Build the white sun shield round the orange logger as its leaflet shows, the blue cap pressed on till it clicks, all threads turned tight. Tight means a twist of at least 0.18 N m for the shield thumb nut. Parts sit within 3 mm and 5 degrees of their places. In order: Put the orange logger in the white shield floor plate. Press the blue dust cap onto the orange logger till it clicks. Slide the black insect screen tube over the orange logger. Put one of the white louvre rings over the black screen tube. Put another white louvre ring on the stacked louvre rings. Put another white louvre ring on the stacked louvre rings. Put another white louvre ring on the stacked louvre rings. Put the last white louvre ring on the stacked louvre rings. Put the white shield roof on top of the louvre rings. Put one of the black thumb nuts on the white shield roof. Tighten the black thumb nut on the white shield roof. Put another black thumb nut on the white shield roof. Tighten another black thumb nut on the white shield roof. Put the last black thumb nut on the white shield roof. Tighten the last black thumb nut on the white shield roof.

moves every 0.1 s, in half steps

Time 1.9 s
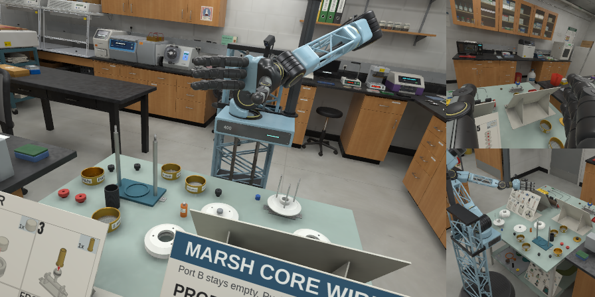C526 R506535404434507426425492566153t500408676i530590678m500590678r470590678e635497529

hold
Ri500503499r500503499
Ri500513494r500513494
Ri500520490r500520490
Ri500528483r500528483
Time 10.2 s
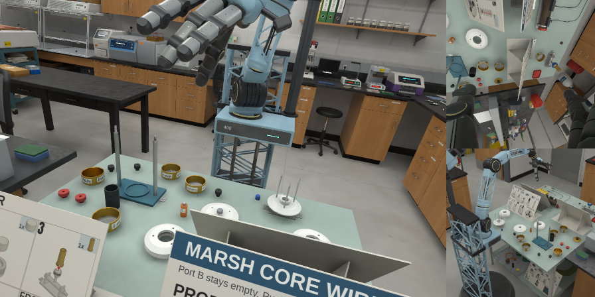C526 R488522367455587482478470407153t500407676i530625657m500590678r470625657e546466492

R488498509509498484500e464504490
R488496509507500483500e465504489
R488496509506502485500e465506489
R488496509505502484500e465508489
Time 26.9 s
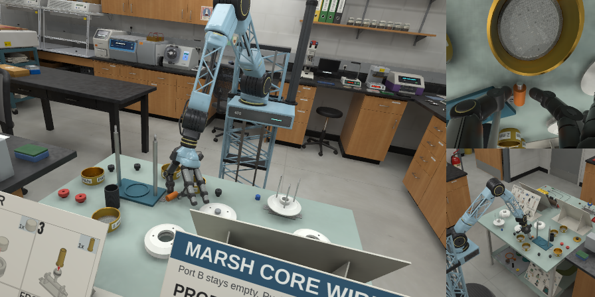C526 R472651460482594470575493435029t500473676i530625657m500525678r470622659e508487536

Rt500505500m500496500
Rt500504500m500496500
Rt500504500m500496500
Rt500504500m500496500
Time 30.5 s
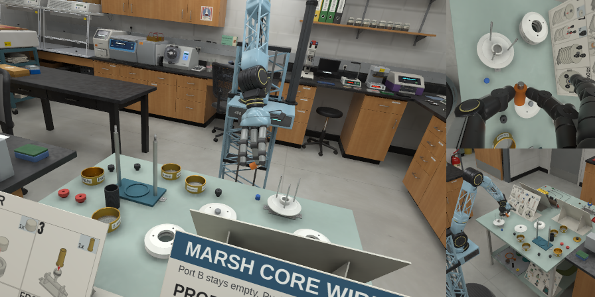C526 R544606456518588455459465415016t500479675i530594676m500518677r470595676e534460565

R519494499491504476500e430510512
R519494499491502476500e426512512
R517492498489502475500e425516514
R517492498489504475500e423520513
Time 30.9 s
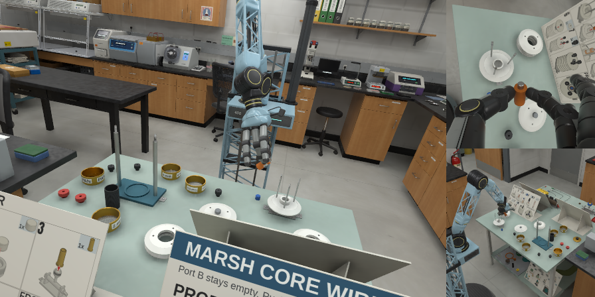C526 R549605456531581450451468419016t500479675i530594676m500518677r470595676e521462567

R521492500490504473500e419524511
R523492500490504469500e419528508
R525492501488504465500e419532504
R528490500487504462500
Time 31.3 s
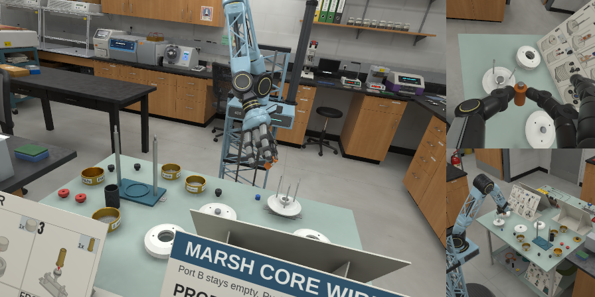C526 R554603456544570443442474423016t500479675i530594676m500518677r470595676e507467569

R538488499486504457500
R549486496486506445500
R553494496487508444500
R553504496493506449500
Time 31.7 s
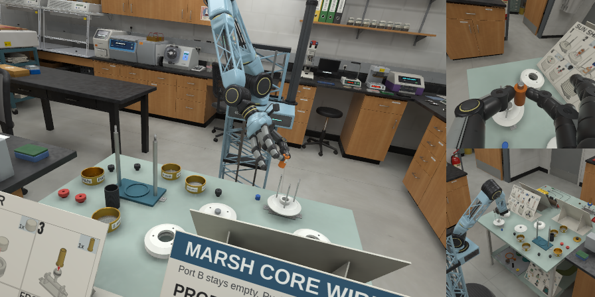C526 R564600455561547436432489427016t500479675i530594676m500518677r470595676e492476565

R540518498496504463500
R523530500499502478500
R506528501
Re484520491
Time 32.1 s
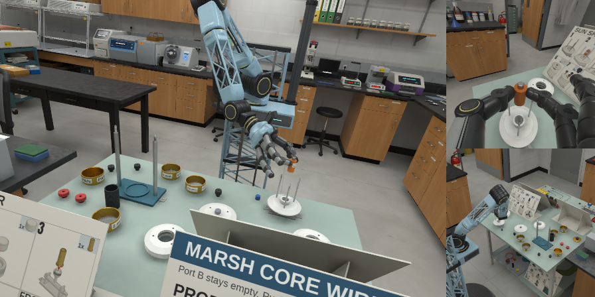C526 R569605455566535434430500429016t500479675i530594676m500518677r470595676e484487557

hold
hold
hold
R505512496
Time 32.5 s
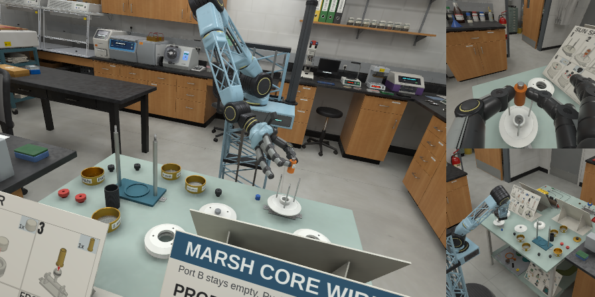C526 R569605455567535434430500429016t500479675i530594676m500518677r470595676e483488557

R509524493500502500500
R510536492502504501500
R506544494
R501552498501502503500
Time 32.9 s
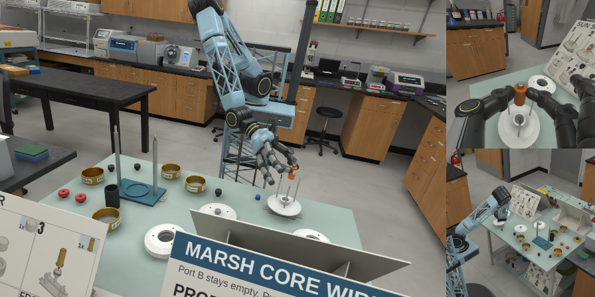C526 R571611454565535433428500430016t500479675i530594676m500518677r470595676e483492551

R498560499
R500562500e485548463
R500560500e482552464
R500554500e487546467
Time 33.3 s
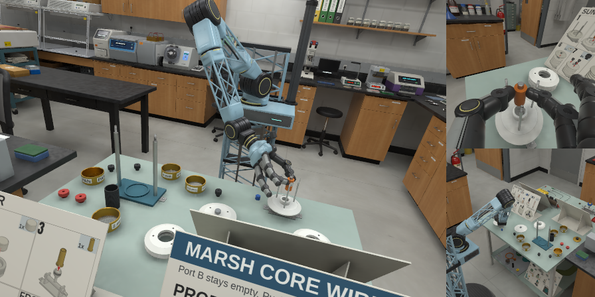C526 R571624453565536433428499430016t500479675i530594676m500518677r470595676e480501543

R500550500e489540471
R502542501
R499536502
R499526502
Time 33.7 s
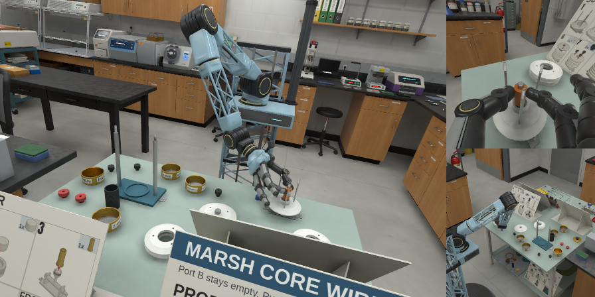C526 R571633453565536433428499430016t500479675i530594676m500518677r470595676e479509538

R500520500
hold
R502504501
hold
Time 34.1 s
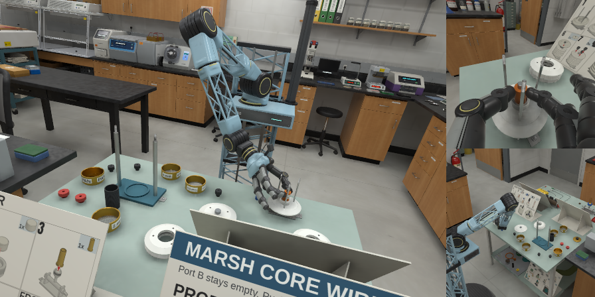C526 R571635453565536433428499430016t500479675i530594676m500519677r470595676e478511536

hold
hold
R500500500501500498500t500505498m500492497
Rt500499500m500499500
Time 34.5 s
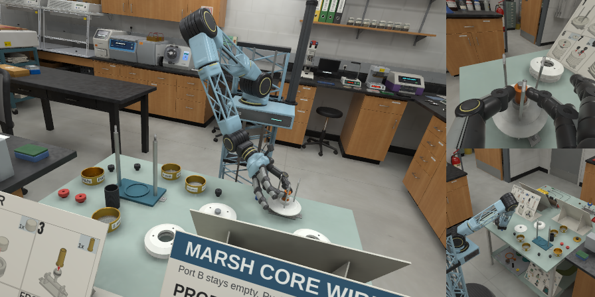C526 R571636453565536433428499431016t500479675i530594676m500519677r470595676e478511536

Rm500501500
Rt500499500
Rt500499500m500501500
hold
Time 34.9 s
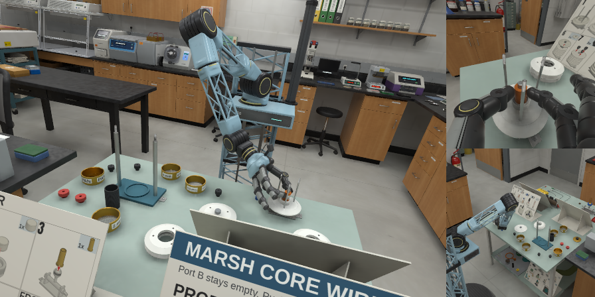C526 R571636453565536433428500430020t500478675i530594676m500521678r470595676e478511537

Rt500495500i500502499m500505500r500502499
Rt500494500i500515492m500505500r500514492
Ri500520489m500505500r500517491
Ri500517490r500516490
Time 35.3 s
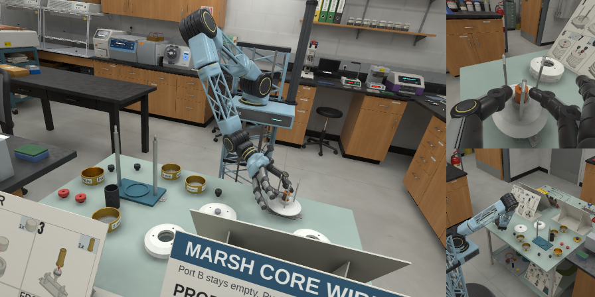C526 R571636453565536433428500430029t500473675i530606670m500525678r470606670e478511537

R500494500i500514490r500514491
R500474500t500499500i500512491r500512491
R502450501r500509493e509454528
R502424501i500505496r500504496e516434544
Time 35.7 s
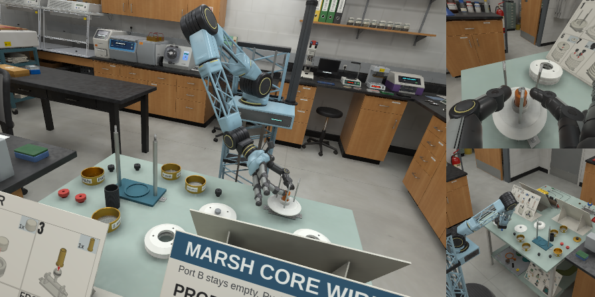C526 R571631453565536433428500431032t500471675i530623659m500527678r470621660e479507539

R500412500502502501500r500504496e521422554
R500414500510502503500i500501499
R499422502518506506500t500498500m500502500e538412566
R492428509529510510500e526420582
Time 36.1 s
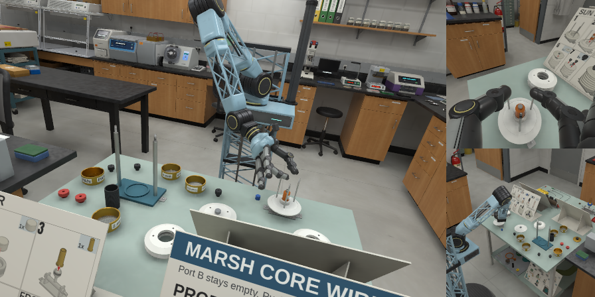C526 R571614453562542434426503432033t500471675i530624657m500527678r470621660e485490551

R480438518539514513500e513430593
R461472531544518516500e505448579
R450510538546520520500
R442538543549524524500
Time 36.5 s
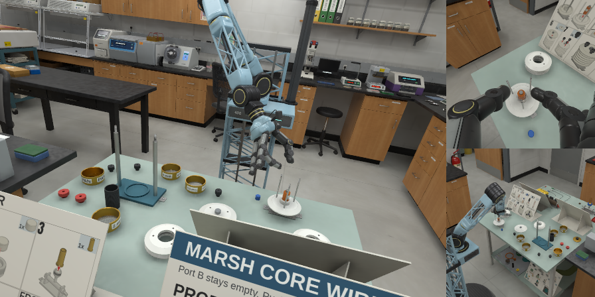C526 R564608459549566443418512444036t500470675i530625657m500529678r470621660e487479567

R439550545552530526500
R451562541549532527500e536488475
R468570527544532528500e546498446
R479572516539530528500e536516426
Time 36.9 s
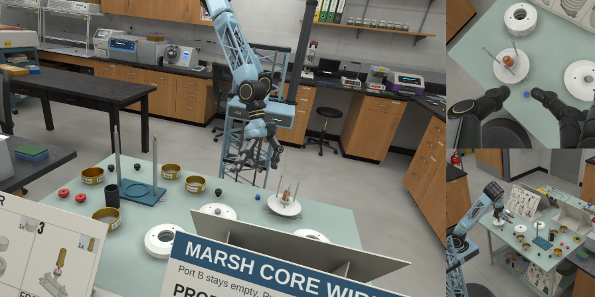C526 R553620467525588461406512468036t500469675i530625657m500529678r470621660e491478564

R490570508535528527500e525534415
R497566501527524525500e527538411
R501566498518516517500e529534422
R504562498510508511500e527530437
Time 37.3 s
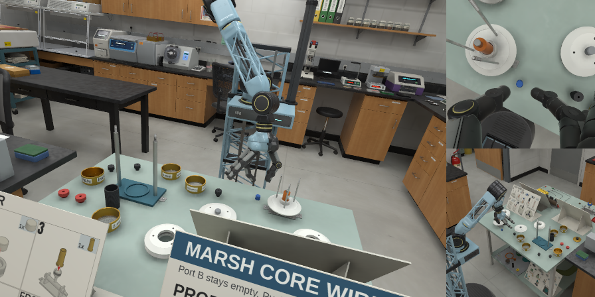C526 R551634469505597476401502485036t500469675i530625657m500529678r470621660e495484548

R502556501
R502542501
R500522500
hold
